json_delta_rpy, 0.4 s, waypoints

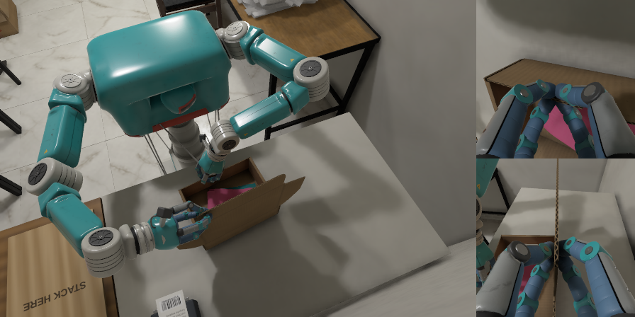R 593 -35 321, -8 92 -37, 73 -20 -66, 2, tips 0 -7 122, 8 0 122, 0 8 122, -7 0 123. L 385 4 78, 3 -42 -91, -76 58 -29, 2, tips 0 7 122, 7 0 122, 0 -8 123, -9 0 122. Base. Camera 811 -25 944, -46 16 -88, 39 92 -3

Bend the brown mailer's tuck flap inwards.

{"right": {"position": {"x": -9.9, "y": -1.1, "z": -1.7}, "rotation": {"roll": 1.0, "pitch": -13.2, "yaw": -0.1}, "grip": 0.00, "thumb": {"thumb_x": 0.0, "thumb_y": 13.8, "thumb_z": -9.0}, "index": {"index_x": -21.6, "index_y": 0.0, "index_z": -14.9}, "middle": {"middle_x": 0.0, "middle_y": -21.4, "middle_z": -14.7}, "ring": {"ring_x": 23.9, "ring_y": 0.0, "ring_z": -17.0}}, "left": {"position": {"x": -0.1, "y": 0.1, "z": 0.1}, "grip": 0.00, "thumb": {"thumb_x": 1.0, "thumb_y": -11.0, "thumb_z": -7.5}, "index": {"index_x": -18.9, "index_y": -1.0, "index_z": -12.8}, "middle": {"middle_x": 5.0, "middle_y": 19.0, "middle_z": -12.0}, "ring": {"ring_x": 11.0, "ring_y": 0.0, "ring_z": -6.0}}}
